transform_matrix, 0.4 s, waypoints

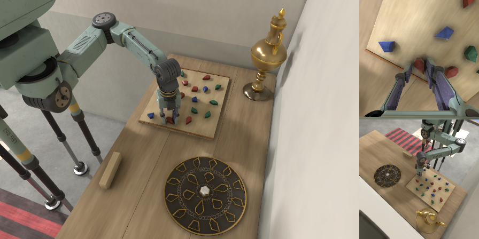R 545 233 34, -1 0 -100, 76 64 0, 34. Base. Camera 862 -341 794, -28 59 -76, 90 43 0
matrix: -0.645 0.765 -0.006 0.545 0.765 0.645 0.001 0.233 0.005 -0.004 -1.000 0.034; gripper: 0.034
base: 0.000 0.000 0.000

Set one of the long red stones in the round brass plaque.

matrix: -0.645 0.765 0.001 0.545 0.765 0.645 0.004 0.233 0.003 0.004 -1.000 0.035; gripper: 0.000
